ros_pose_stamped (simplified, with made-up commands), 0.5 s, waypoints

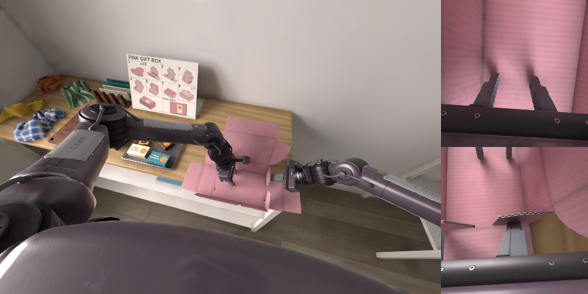R 448 -147 908, 14 60 -79, 99 -4 14, 0. L 429 20 877, 0 -31 -95, -100 2 0, 46. Base. Head 12 55. Camera 124 14 1552, 56 12 -82, 21 -98 0
right_pose: {position: {x: 0.4484, y: -0.1473, z: 0.9077}, orientation: {x: -0.667, y: -0.671, z: -0.276, w: 0.171}}
right_gripper: {position: 0.0000}
left_pose: {position: {x: 0.4294, y: 0.0202, z: 0.8771}, orientation: {x: 0.692, y: -0.705, z: 0.111, w: 0.110}}
left_gripper: {position: 0.0458}
base: {forward: 0.0000, left: 0.0000, turn_left: 0.000}
head: {pan: 0.210, tilt: 0.959}

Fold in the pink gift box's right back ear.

right_pose: {position: {x: 0.4683, y: -0.0910, z: 0.8922}, orientation: {x: -0.669, y: -0.673, z: -0.284, w: 0.140}}
left_pose: {position: {x: 0.4270, y: 0.0213, z: 0.8675}, orientation: {x: 0.692, y: -0.705, z: 0.108, w: 0.110}}
left_gripper: {position: 0.0460}
base: {forward: 0.0000, left: 0.0001, turn_left: -0.001}
